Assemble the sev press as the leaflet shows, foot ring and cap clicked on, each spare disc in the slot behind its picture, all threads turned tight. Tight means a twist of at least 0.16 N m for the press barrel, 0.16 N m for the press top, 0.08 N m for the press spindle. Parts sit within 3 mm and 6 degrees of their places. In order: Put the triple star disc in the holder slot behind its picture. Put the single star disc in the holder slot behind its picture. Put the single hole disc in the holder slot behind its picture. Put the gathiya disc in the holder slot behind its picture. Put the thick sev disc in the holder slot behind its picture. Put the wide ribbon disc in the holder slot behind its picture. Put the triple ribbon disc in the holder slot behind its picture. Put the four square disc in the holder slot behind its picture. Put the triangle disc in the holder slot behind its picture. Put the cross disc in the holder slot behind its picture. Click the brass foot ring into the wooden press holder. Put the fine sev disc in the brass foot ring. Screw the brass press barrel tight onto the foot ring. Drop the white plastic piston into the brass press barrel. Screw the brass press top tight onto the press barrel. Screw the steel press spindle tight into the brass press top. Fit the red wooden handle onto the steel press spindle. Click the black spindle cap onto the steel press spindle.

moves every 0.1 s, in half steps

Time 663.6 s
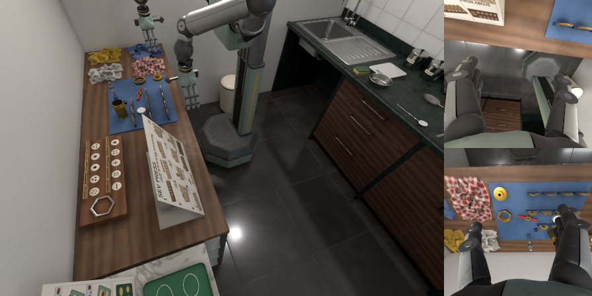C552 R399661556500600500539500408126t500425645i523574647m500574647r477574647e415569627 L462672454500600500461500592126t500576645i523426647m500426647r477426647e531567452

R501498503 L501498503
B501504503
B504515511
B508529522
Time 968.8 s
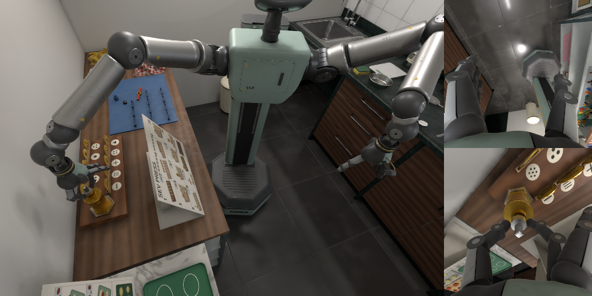C552 R379689338500600500529500596026t500478645i523603629m500522647r477602629e432586397 L637677360500600500400500501126t500576645i523426647m500426647r477426647e668572422

R502498500500528500500t500504498i500499501m500491497r500499501
R502498502500544500500t500507497i500495504m500485495r500496503
R500498502500570500500t500509497i500493506m500484494r500494505
R500496500500594502500i500494505r500494505
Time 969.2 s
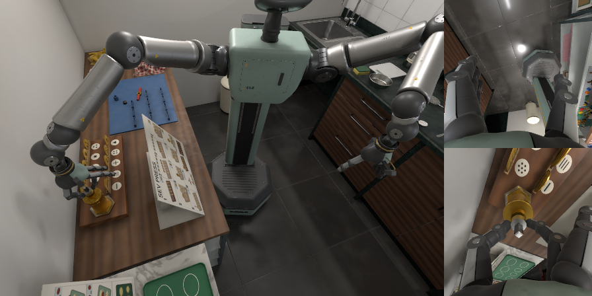C552 R379689338500600500566500575023t500480644i523598634m500520646r477598632e431586398 L637677360500600500400500501126t500576645i523426647m500426647r477426647e668572422

R500496500502606502500i500494505r500494505
R502496500502606500500i500494505m500484495r500493505
R502496500500606500500i500494504r500493504
R502496500500608500500r500493504
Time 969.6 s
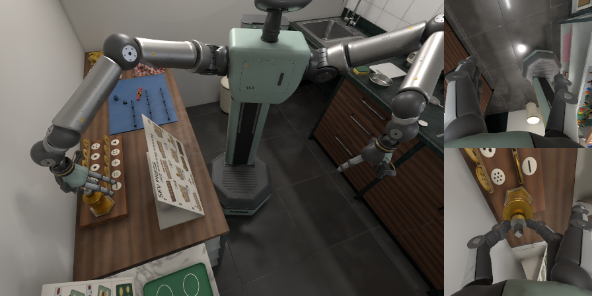C552 R379689338500600500600500502023t500480644i523590639m500520647r477590638e427589400 L637677360500600500400500501126t500576645i523426647m500426647r477426647e668572422

R500496500500608500500i500496502m500485495r500493504
R500496498500606502500i500495503
R500496498502606502500i500494503r500495503
R500496500500608500500i500495503r500495503
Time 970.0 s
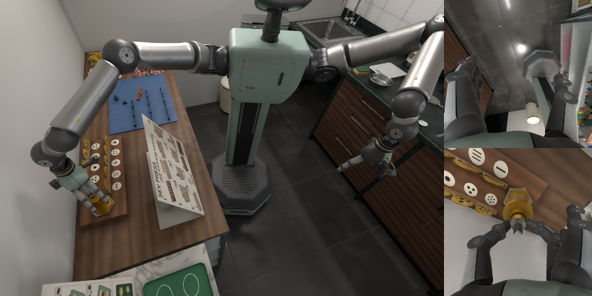C552 R379689338500600501577500436023t500479645i523585642m500520647r477584641e424593401 L637677360500600500400500501126t500576645i523426647m500426647r477426647e668572422

R500498500500608500500
R500498500500608500500i500496502r500495503
R500496500500606500500i500498501
R500496500500602500500
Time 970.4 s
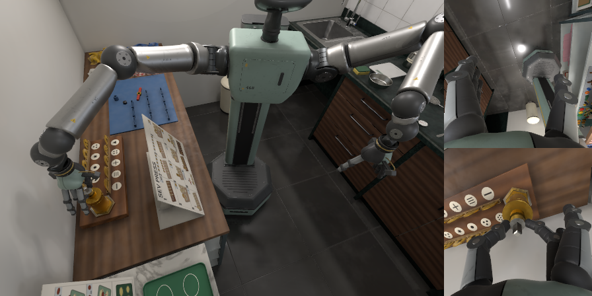C552 R379690338500600500496500400023t500478645i523581644m500518646r477579645e422598401 L637677360500600500400500501126t500576645i523426647m500426647r477426647e668572422

R500498500500584500500i500498500m500487495
R502496500502562500500
R502496500500534500500
Ri500499501
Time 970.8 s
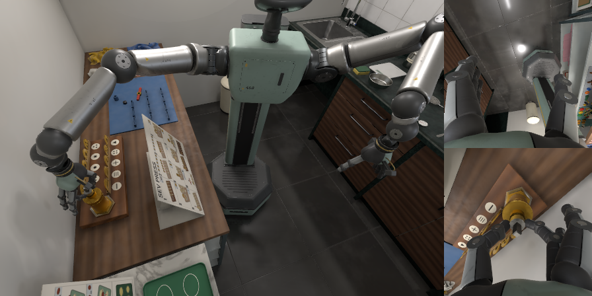C552 R379690338501600500458500409023t500478645i523579644m500518646r477578645e421601401 L637677360500600500400500501126t500576645i523426647m500426647r477426647e668572422

hold
hold
R502496500500496502500t500507498i500499500m500491497
R502496500500494502500t500503499i500500499m500497499
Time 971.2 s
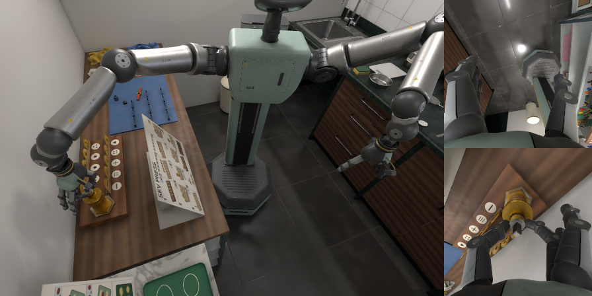C552 R379690338500600500459500409023t500478645i523578645m500518646r477578645e421600401 L637677360500600500400500501126t500576645i523426647m500426647r477426647e668572422

R502496500500492500500t500499500m500501500
R502496500500490500500
R502498502500486500500i500501500m500501500
R502498502500478500500t500500499m500501500
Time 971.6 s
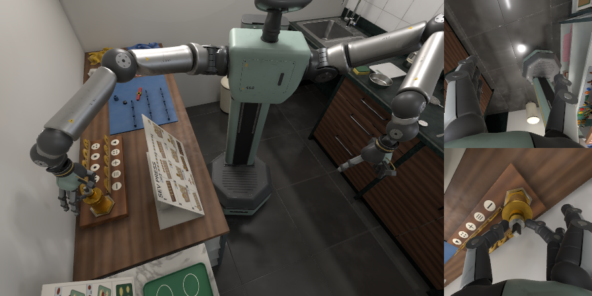C552 R380689338500600500468500405027t500476645i523579644m500520647r477578645e421600401 L637677360500600500400500501126t500576645i523426647m500426647r477426647e668572422

R500498502500460500500t500498500m500503500
R500498502498442500500t500494500i500508496m500507500r500508496
R502498502498420500500t500494500i500513493m500507500r500514492
R501498504500406502500i500514492r500517490
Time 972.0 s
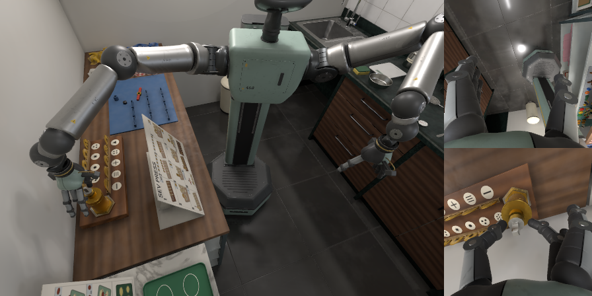C552 R379690338500600500519500402038t500470645i523588640m500526647r477587640e422598401 L637677360500600500400500501126t500576645i523426647m500426647r477426647e668572422

R501498504500398502500t500499500i500513491r500513491
R502496502498400500500t500501500i500511492r500511492
R502498502498398500500i500508493r500507494
R502498502500400500500i500505496r500505496
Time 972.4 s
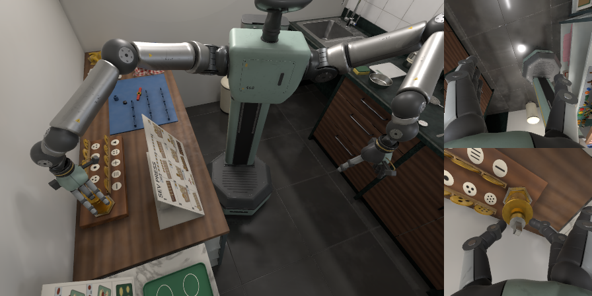C552 R379689338500600500577500436040t500470645i523601631m500527647r477601631e424593401 L637677360500600500400500501126t500576645i523426647m500426647r477426647e668572422

R502498502500400500500
R502498502498398500500i500503497r500503497
R502498502498396500500i500502498r500502498
R501498504500398500500
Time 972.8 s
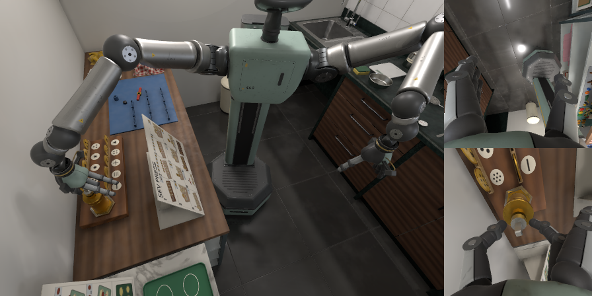C552 R379690338500600500598500518039t500470645i523601631m500527647r477601631e427589400 L637677360500600500400500501126t500576645i523426647m500426647r477426647e668572422

R502496502500400500500i500502498r500502498
R502498502498398500500
R502498502498398500500
R500498502498400500500
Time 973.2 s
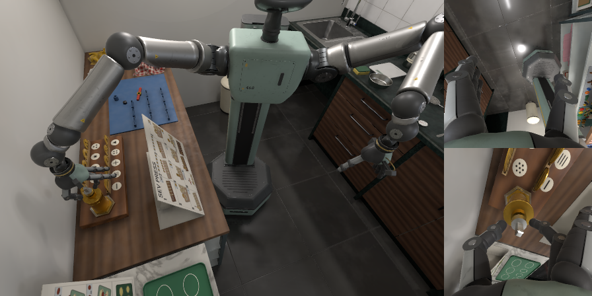C552 R379689338500600500565500576039t500471645i523601631m500527647r477601631e431587398 L637677360500600500400500501126t500576645i523426647m500426647r477426647e668572422

R502498502498398500500
R502498502498402500500
R502498502500420500500e505502495
R500498502500440500500
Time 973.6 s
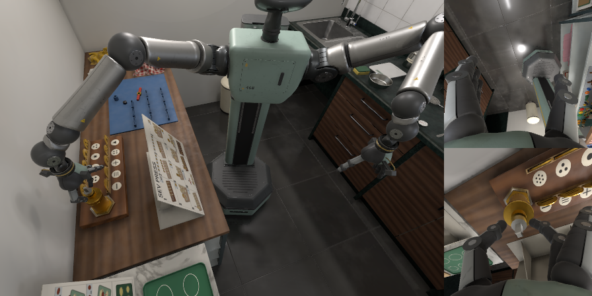C552 R380689338500600500499500600039t500471645i523601631m500527647r477601631e433586396 L637677360500600500400500501126t500576645i523426647m500426647r477426647e668572422

R500498502498468500500
hold
hold
hold
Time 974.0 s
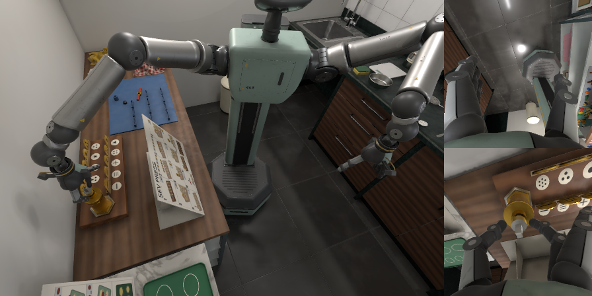C552 R379690338500600500485500599039t500471645i523601631m500527647r477601631e433586396 L637677360500600500400500501126t500576645i523426647m500426647r477426647e668572422

R502498502500504500500t500504500i500502498m500496500r500502498
R502498502500506500500t500508500m500493500
R502498502500506500500m500490500
R502496502500508500500t500506500m500495500
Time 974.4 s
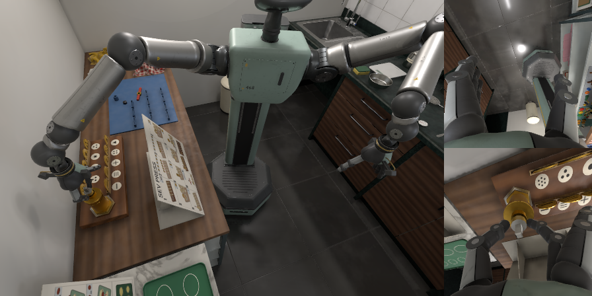C552 R379690338500600500489500599027t500477645i523600632m500522647r477600632e433586396 L637677360500600500400500501126t500576645i523426647m500426647r477426647e668572422

R502496502500510500500t500506500m500501500
R504498503500514500500t500503499i500502498m500495498r500502498
R502498502500526500500t500505498i500499500m500488496r500499500
R502498502500544500500t500508496i500496503m500483494r500496503
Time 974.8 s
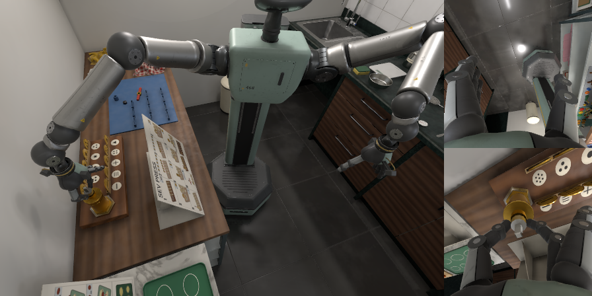C552 R380690338500600500506500600024t500479645i523597634m500521646r477597634e432586397 L637677360500600500400500501126t500576645i523426647m500426647r477426647e668572422

R502498502500570500500i500494504r500494504
R502496500500592500500t500509497i500495503m500484495r500495503
R502496500502604500500i500498502r500498502
R502496500502606502500
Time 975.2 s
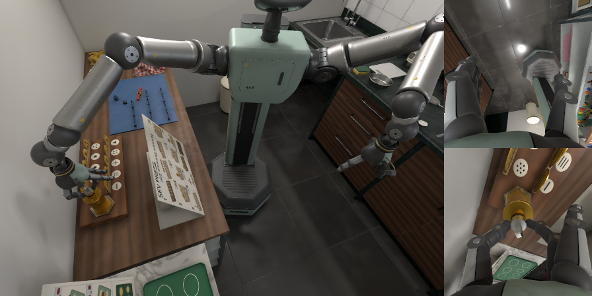C552 R379690338500600500569499572023t500480644i523589640m500520647r477589640e429587399 L637677360500600500400500501126t500576645i523426647m500426647r477426647e668572422

R502496500500604502500i500501499r500501499
R502496500500604500500
R502496500500604500500i500498501r500498501
R502496498500606500500i500496502r500496502
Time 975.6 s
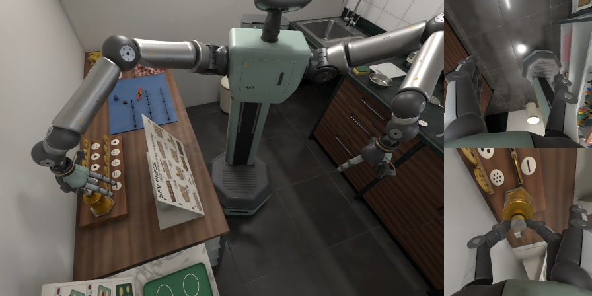C552 R380690339500600500600500501023t500479645i523588640m500520647r477588640e426590401 L637677360500600500400500501126t500576645i523426647m500426647r477426647e668572422

R502496498500604500500
R502496498502606500500i500495502r500495502
R502496498502604500500i500495502m500485495r500495502
R500496498500604502500i500495502r500495502
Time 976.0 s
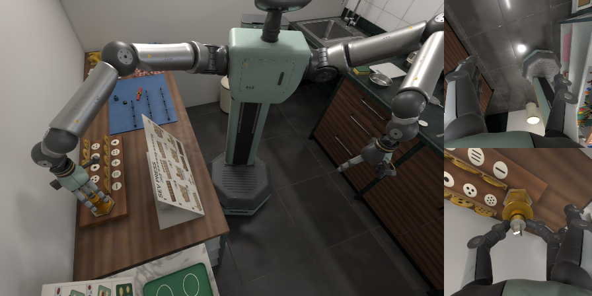C552 R380690338501600501577500436023t500479645i523582643m500519647r477582643e423595401 L637677360500600500400500501126t500576645i523426647m500426647r477426647e668572422

R500496500500606502500i500495502m500486495r500495502
R500496500500606500500
R500496500500604500500
R500496500500602500500
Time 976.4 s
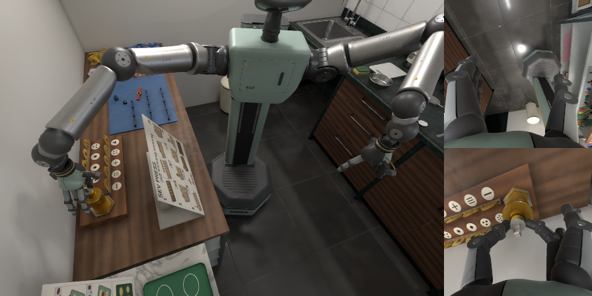C552 R380690338500600500497500400023t500478645i523578645m500519647r477578645e421599401 L637677360500600500400500501126t500576645i523426647m500426647r477426647e668572422

R500496500500582500500
R500496500500560500500e506506491
R500496500500532502500
R502496500500510502500
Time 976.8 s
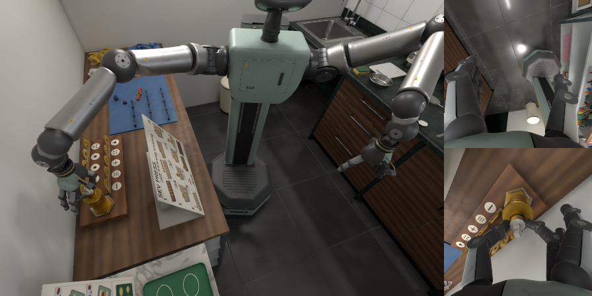C552 R380690338500600500460500408023t500478645i523578645m500519647r477578645e421601401 L637677360500600500400500501126t500576645i523426647m500426647r477426647e668572422

hold
hold
R500496502500496500500t500505498m500493498
R500496502500494500500t500501500m500500501
R502496502500492500500t500499500m500501500
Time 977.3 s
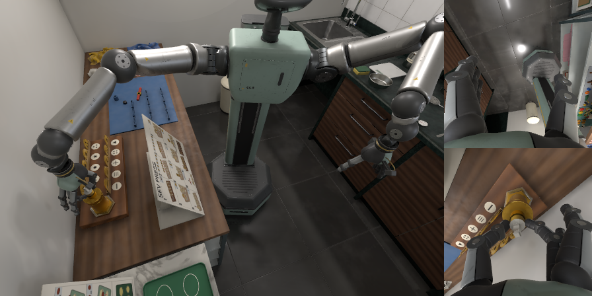C552 R380690338500600500462500408024t500477645i523578645m500519647r477578645e421601401 L637677360500600500400500501126t500576645i523426647m500426647r477426647e668572422

R502496502500490500500
R502498502500486500500t500500499m500501499
R502498502500478500500t500499500i500502499m500502500r500502499
R502498502498460500500t500495500i500503499m500505500r500503499
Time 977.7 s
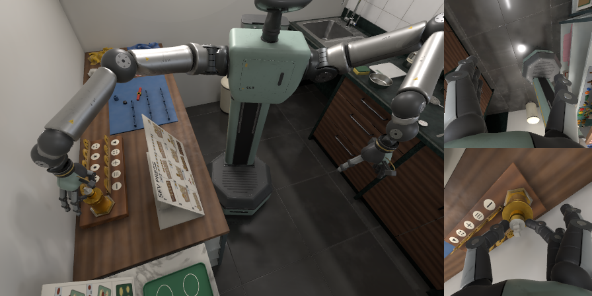C552 R380690338500600500472501404027t500476645i523578645m500521647r477578645e421600401 L637677360500600500400500501126t500576645i523426647m500426647r477426647e668572422

R502498502498440500500t500493500i500514493m500507500r500514493
R500498502500418502500i500517491r500517491
R502498502500402502500t500498500i500515490m500503500r500515490
R502498502498396500500i500511492r500511492
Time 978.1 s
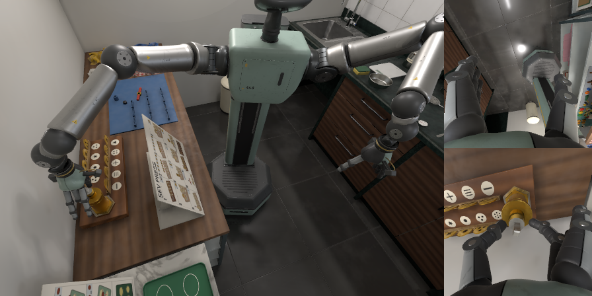C552 R379690338500600500530500405039t500470645i523594636m500527647r477594636e423597401 L637677360500600500400500501126t500576645i523426647m500426647r477426647e668572422

R502496502498394500500i500508494r500508494
R501498504500394500500
R501498504500394500500i500502498r500502498
R502498502498394500500i500502498r500502498
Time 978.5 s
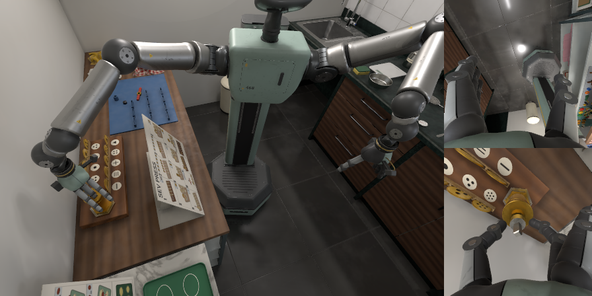C552 R380690338500600501590500457039t500470645i523600631m500527647r477600631e425592400 L637677360500600500400500501126t500576645i523426647m500426647r477426647e668572422

R502498502498394500500
R502498502500396500500i500503497r500503497
R502498502498396500500
R502498502498394500500
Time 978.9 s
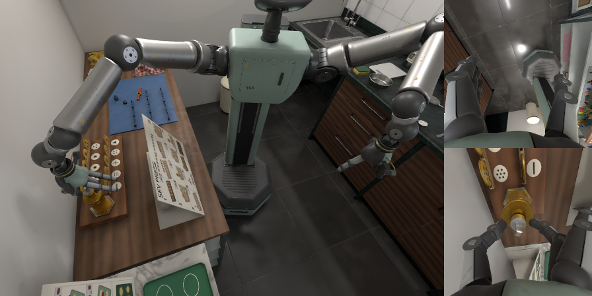C552 R380690338500600500593500536039t500470645i523600631m500527647r477600631e428589399 L637677360500600500400500501126t500576645i523426647m500426647r477426647e668572422

R502498502498394500500i500504497
R500496502498394500500r500504497
R500498502498394500500i500502498
R502498502498396500500r500502498
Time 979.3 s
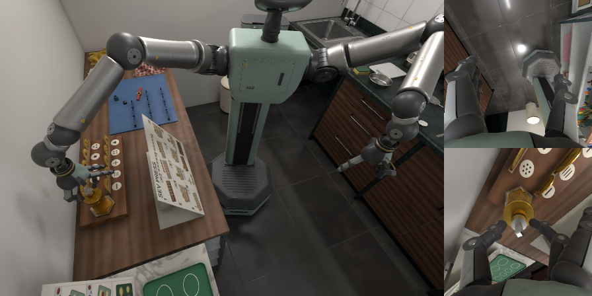C552 R380690338500600500547500588039t500470645i523603629m500527647r477602630e431587397 L637677360500600500400500501126t500576645i523426647m500426647r477426647e668572422

R502498502498394500500e507500493
R502498502498394500500e500502498
R502498502500398500500e498506498
R502498502500416500500
